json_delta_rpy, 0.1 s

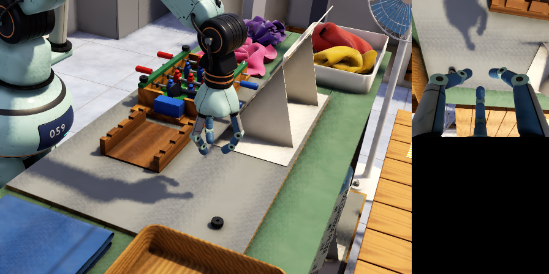R 547 -93 143, -1 1 -100, 39 92 1, 37, tips 0 -26 146, 23 13 147, -23 13 146. Base. Camera 885 -962 726, -32 79 -52, 91 41 6

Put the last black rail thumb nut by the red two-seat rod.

{"arm": {"position": {"x": 13.7, "y": -23.2, "z": -9.1}, "rotation": {"roll": 0.0, "pitch": 0.1, "yaw": 4.5}}}
